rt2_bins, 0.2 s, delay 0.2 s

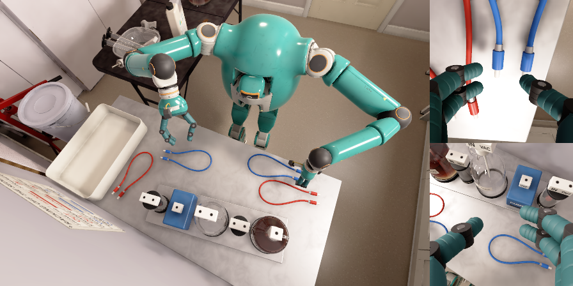R 521 -132 377, 52 28 -80, 47 -88 0, 40, tips 0 -29 146, 12 28 147, -12 28 147. L 397 331 54, -1 1 -100, -100 2 1, 40, tips 0 29 145, 12 -28 147, -12 -28 147. Base. Camera 746 148 1006, -35 -24 -90, -37 92 -10

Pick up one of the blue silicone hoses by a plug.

0 128 128 128 128 128 128 174 128 128 128 128 128 128 128 128 128 130 119 118 126 128 125 195 128 126 128 128 130 128 128 130 128 128 128 128
